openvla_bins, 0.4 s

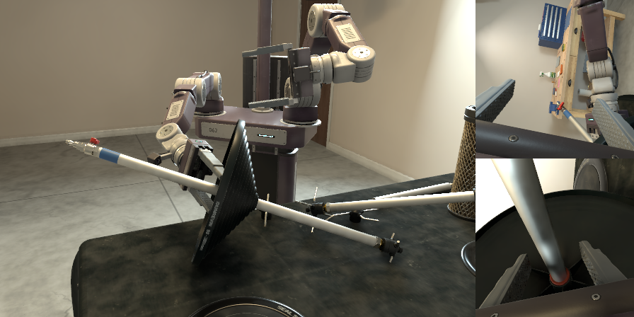R -43 70 776, 49 46 -75, -30 89 34, 70. L 30 -189 898, -99 13 5, 14 95 29, 110. Camera 465, 0 -95 -32

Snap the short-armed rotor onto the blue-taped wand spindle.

108 109 160 129 128 128 209 128 128 128 128 128 128 255
